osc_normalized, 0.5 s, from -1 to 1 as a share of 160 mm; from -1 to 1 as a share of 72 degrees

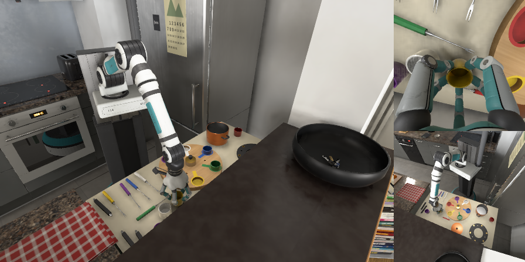R 634 99 44, 0 0 -100, 25 97 0, 47, tips 0 -31 145, 30 -9 145, 19 26 145, -19 25 145, -29 -10 145. Base. Camera 1231 -127 809, -73 40 -55, 48 88 0

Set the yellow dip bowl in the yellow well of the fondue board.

[-0.200, 0.512, 0.276, -0.002, 0.000, 0.091, 0.59, 0.000, 0.000, 0.000, 0.000, 0.000, 0.000, 0.000, 0.000, 0.000, 0.000, 0.000, 0.000, 0.000, 0.000, 0.000, 0.000, 0.000, 0.000]
